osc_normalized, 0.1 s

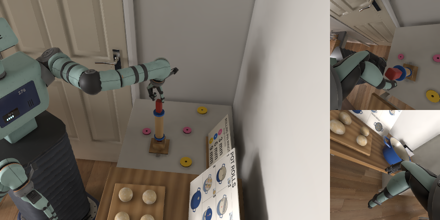R 427 -190 242, 0 0 -100, 100 0 0, 81, tips 13 -10 103, 18 89 104, 3 90 105. L 443 452 331, 34 -2 -94, 94 -4 34, 30, tips 13 -10 105, 13 -70 106, 5 -36 62. Base. Camera 1090 -381 1262, -43 59 -69, 81 59 0

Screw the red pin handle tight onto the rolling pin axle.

[0.000, 0.000, 0.000, 0.000, 0.000, 0.000, -1.00, 0.000, 0.000, 0.000, 0.000, 0.000, 0.000, 0.000, 0.000, 0.000, 0.006, -0.003, -0.026, 0.002, -0.004, 0.074, 0.37, 0.000, 0.000, 0.000, 0.000, 0.013, 0.000, 0.000, 0.000, 0.000, 0.000, 0.000, 0.000]
